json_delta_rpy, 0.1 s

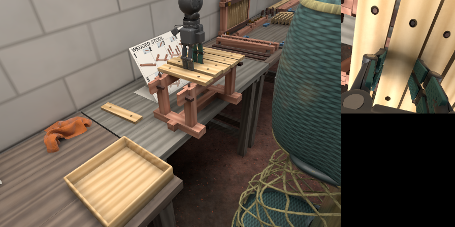R 528 15 1049, 0 0 -100, -8 -100 0, 52. Base. Camera 37 747 1438, 54 -61 -59, -79 -60 -10

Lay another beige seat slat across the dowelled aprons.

{"arm": {"grip": 0.59}}
